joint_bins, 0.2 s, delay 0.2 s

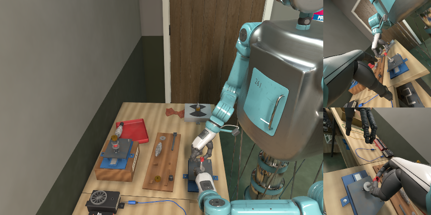R joints 6 15 -51 117 -11 -76 46, 338 -23 101, 1 10 -99, 98 17 3, 5, tips 18 32 107, 18 59 109, 7 45 67. L joints 29 32 -34 76 104 -77 -89, 403 138 131, -6 -44 -90, 11 89 -44, 96, tips 15 12 123, 24 -105 124, 6 -106 125. Torso joints 431. Base. Camera 657 649 825, -20 -82 -53, -97 25 -3

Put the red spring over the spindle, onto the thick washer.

129 130 125 119 127 137 134 3 128 128 128 128 128 128 128 128 128 128 128 128 128 128 128 128 255 128 128 128 128 128 128 128 128 128 128 128 128 128
